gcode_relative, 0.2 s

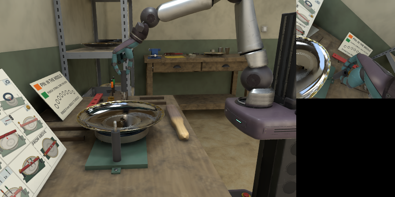R 591 -67 1011, 0 0 -100, 99 -15 0, 16, tips 15 29 124, 24 60 125, 6 60 125, -10 43 56, -22 42 51. Base. Camera 530 814 1147, -5 -96 -28, -100 5 -1

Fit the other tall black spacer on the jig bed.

G91 G1 X-0.1 Y-0.7 Z-4.5 A0.2 B0.0 C0.0 S1.3
